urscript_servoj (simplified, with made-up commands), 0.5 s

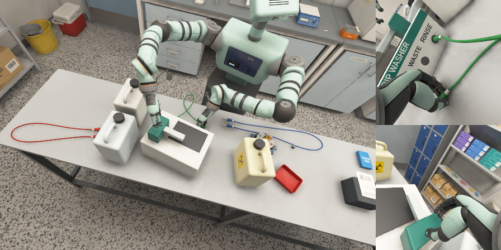R joints 106 54 -81 60 136 -70 18, 660 -158 232, -8 19 -98, 85 52 3, 36, tips 13 15 105, 20 63 105, 5 63 105. L joints 97 30 -90 110 78 -98 119, 457 -25 14, 6 18 -98, -96 28 -1, 12, tips 13 -26 105, 20 -50 106, 6 -50 105. Torso joints 234. Base. Camera 991 81 853, -50 -18 -85, -48 87 11
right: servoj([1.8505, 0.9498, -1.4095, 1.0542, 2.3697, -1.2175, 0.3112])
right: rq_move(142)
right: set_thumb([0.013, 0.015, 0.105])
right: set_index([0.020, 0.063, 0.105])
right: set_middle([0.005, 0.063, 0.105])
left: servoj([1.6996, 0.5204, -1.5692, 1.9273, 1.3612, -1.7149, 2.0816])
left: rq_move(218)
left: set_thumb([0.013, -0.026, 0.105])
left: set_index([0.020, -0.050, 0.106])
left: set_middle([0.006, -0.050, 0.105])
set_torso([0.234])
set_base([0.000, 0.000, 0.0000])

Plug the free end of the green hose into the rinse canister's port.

right: set_thumb([0.013, 0.015, 0.104])
right: set_middle([0.005, 0.064, 0.105])
left: servoj([1.7132, 0.5247, -1.5626, 1.9326, 1.3864, -1.7213, 2.0779])
left: rq_move(255)
left: set_thumb([0.015, -0.047, 0.098])
left: set_index([0.018, -0.040, 0.102])
left: set_middle([0.005, -0.040, 0.101])
set_base([0.000, 0.000, -0.0001])
